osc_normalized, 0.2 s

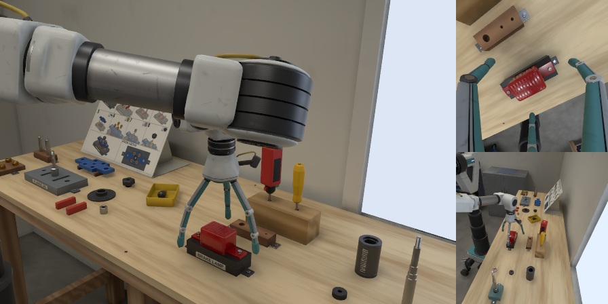R 473 -169 71, 2 -1 -100, -74 -67 -1, 175, tips 0 -96 199, 83 48 199, -83 48 200. Base. Camera -68 -851 567, 60 74 -32, 78 -62 2

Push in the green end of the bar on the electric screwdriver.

[0.002, -0.004, 0.095, 0.000, 0.000, 0.000, -0.91, 0.000, 0.051, -0.002, -0.055, -0.031, 0.002, 0.042, -0.028, -0.001, 0.000, 0.000, 0.000]
